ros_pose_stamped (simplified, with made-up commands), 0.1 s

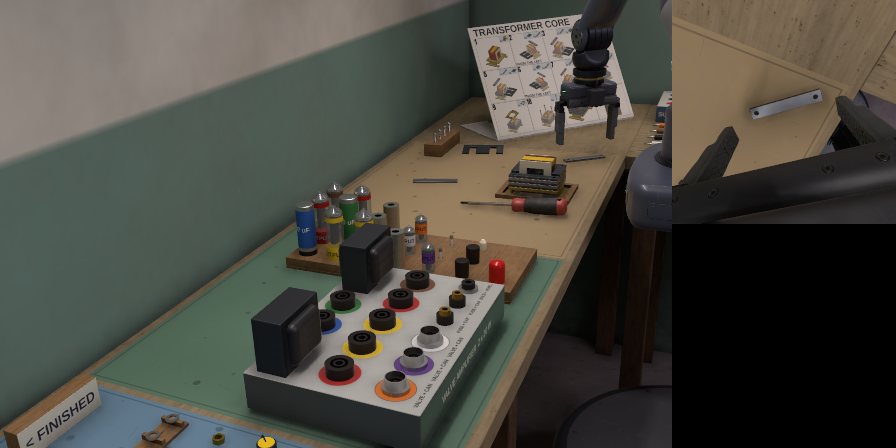R 312 -266 855, 1 0 -100, -79 -61 0, 110. Base. Camera 28 1426 1329, 45 -81 -37, -89 -46 -7
pose: {position: {x: 0.3115, y: -0.2658, z: 0.8554}, orientation: {x: -0.898, y: 0.441, z: -0.003, w: 0.001}}
gripper: {position: 0.1100}
base: {forward: 0.0000, left: 0.0000, turn_left: 0.000}

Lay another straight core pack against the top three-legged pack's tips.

pose: {position: {x: 0.3106, y: -0.2651, z: 0.8486}, orientation: {x: -0.898, y: 0.441, z: -0.003, w: 0.001}}
base: {forward: 0.0000, left: 0.0001, turn_left: 0.000}
